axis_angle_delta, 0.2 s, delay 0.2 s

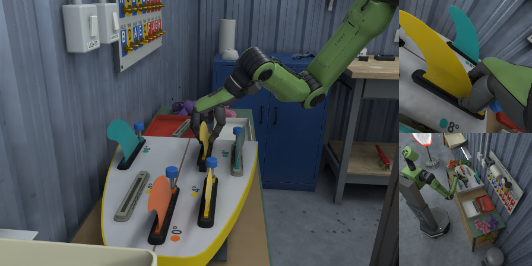R 488 -361 143, 3 -5 -100, 74 -67 5, 7, tips 15 35 123, 24 58 126, 6 56 125, -10 43 56. Base. Camera 1001 308 485, -55 -75 -36, -81 59 1

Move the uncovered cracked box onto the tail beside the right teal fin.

position: 0.0 0.0 0.0; rotation: -0.86 -0.21 -0.46 0.2; gripper: 2.7; thumb: 0.0 -0.9 0.1; index: 0.0 0.9 0.0; middle: 0.0 1.2 0.0; ring: 0.0 -0.3 0.8
